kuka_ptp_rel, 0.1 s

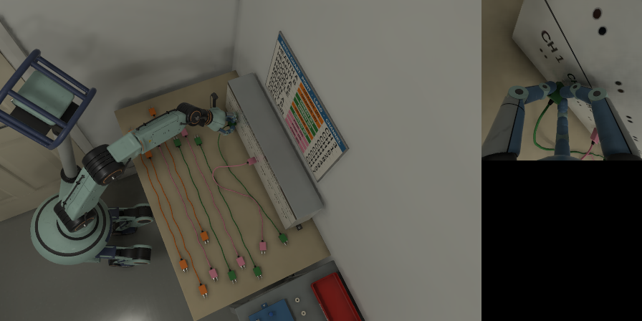R joints -39 13 83 -38 33 100, 600 352 78, 67 23 -70, 62 -70 36, 14, tips 0 -18 145, 5 3 139, -18 12 146. Torso joints 5. Base. Camera 496 -347 1478, 9 35 -93, 100 -4 8

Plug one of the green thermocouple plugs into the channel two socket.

PTP_REL {A1 0.46, A2 0.63, A3 -0.92, A4 1.87, A5 -0.30, A6 -2.56}
GRIP(0.0)
SET_thumb({thumb_x 0.0, thumb_y 2.9, thumb_z -2.1})
SET_index({index_x -2.4, index_y -1.6, index_z -2.3})
SET_middle({middle_x 3.3, middle_y -2.3, middle_z -3.2})
